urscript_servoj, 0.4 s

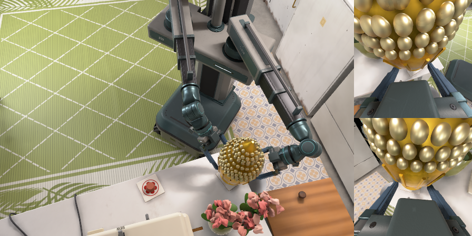R joints -38 90 110 37 -55 -54, 563 374 100, 15 74 -66, 98 -19 1, 80. L joints 50 83 106 48 -100 -98, 537 479 99, 45 -60 -66, -79 -61 1, 80. Torso joints 565. Camera 1041 439 1170, -43 -26 -86, -54 84 2
servoj([-0.6576, 0.090, 0.110, 0.6441, -0.9582, -0.9366]) # right
rq_move(0) # right
servoj([0.8718, 0.083, 0.106, 0.8361, -1.7383, -1.7099]) # left
rq_move(0) # left
set_torso([0.565])

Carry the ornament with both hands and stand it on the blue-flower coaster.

servoj([-0.6650, 0.091, 0.110, 0.6532, -0.9614, -0.9392]) # right
servoj([0.8652, 0.082, 0.105, 0.8438, -1.7429, -1.7126]) # left
set_torso([0.528])
